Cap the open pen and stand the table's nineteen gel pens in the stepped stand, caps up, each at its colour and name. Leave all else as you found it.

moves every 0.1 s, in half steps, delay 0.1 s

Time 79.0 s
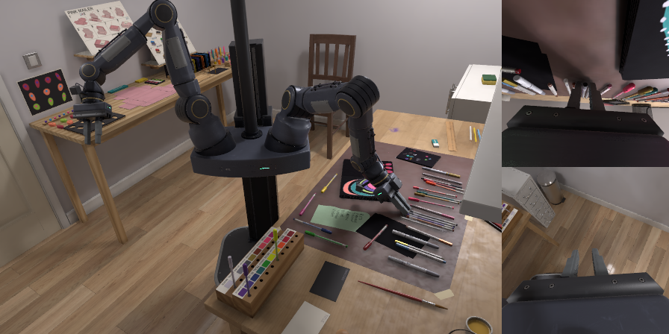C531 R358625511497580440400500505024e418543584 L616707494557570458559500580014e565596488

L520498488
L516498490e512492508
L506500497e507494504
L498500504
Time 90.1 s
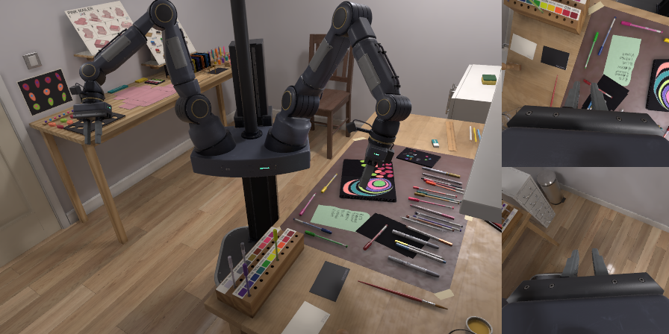C531 R358625511498580440400500505024e418542584 L569656467473596490533519592020e569554533

L606516552485506463500
L600526547485506463500
L592538543486506461500
L585546540489504460500
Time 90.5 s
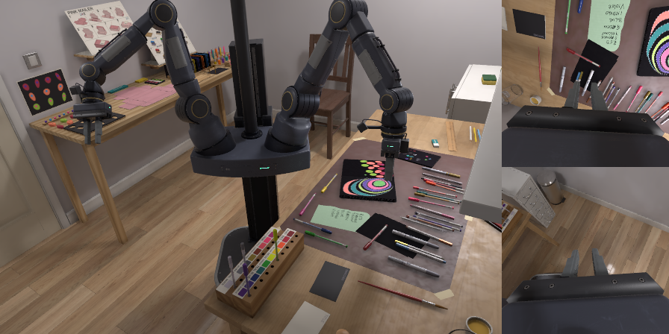C531 R358625511497580440400500505024e418542584 L591660478498598480542519589020e569550542

L578556536489504460500
L569562531489506460500
L556562527489506465500
L544560520490504468500
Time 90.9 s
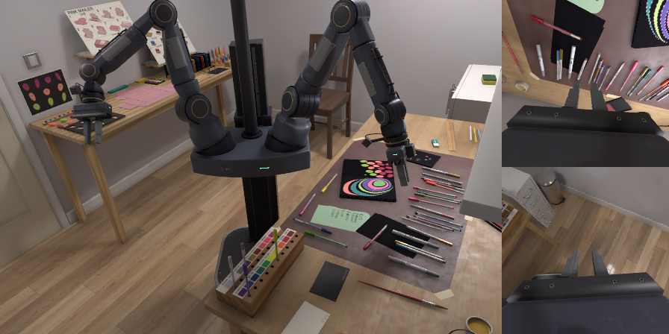C531 R358625511497580440400500505024e418542584 L606672485524593472550513585020e570552539

L540564518490504468500
L543566518490506463500e444582334
L546566519489506460500
L544564518490504463500
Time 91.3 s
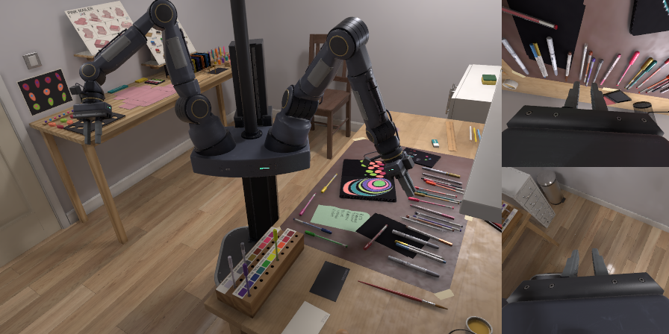C531 R358625511497580440400500505024e418543584 L615686489543583464556507583020e562562513

L538558517491504469500
L530548516495504479500
L520530510497502489500
L509512505
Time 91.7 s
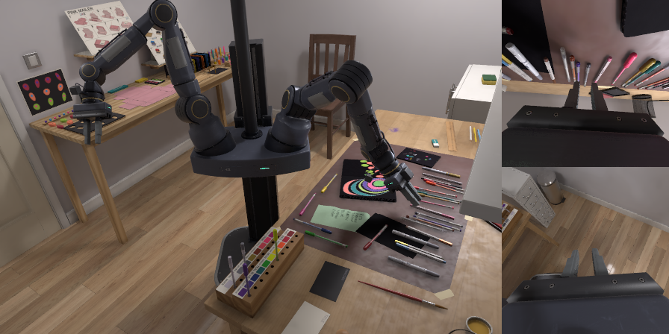C531 R358625511497580440400500505024e418543584 L622697492557571459559500581020e560586491

hold
L499500502
hold
L503506499500500500494
L506518497
